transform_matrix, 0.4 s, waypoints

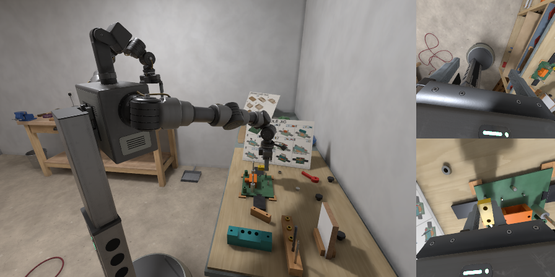R 677 -346 96, 0 0 -100, -81 -59 0, 27. L 360 261 488, 1 0 -100, 57 -82 0, 110. Base. Camera -216 -900 691, 60 70 -37, 74 -67 -5
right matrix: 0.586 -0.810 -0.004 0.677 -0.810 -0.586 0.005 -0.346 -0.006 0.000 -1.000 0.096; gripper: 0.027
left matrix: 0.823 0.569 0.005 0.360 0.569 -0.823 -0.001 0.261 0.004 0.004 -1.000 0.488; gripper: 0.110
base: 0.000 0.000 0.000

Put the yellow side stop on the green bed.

right matrix: 0.587 -0.809 -0.001 0.678 -0.809 -0.587 0.005 -0.346 -0.005 -0.003 -1.000 0.088; gripper: 0.000
left matrix: 0.823 0.569 0.005 0.360 0.569 -0.823 -0.001 0.260 0.004 0.003 -1.000 0.488
base: 0.000 0.000 0.001
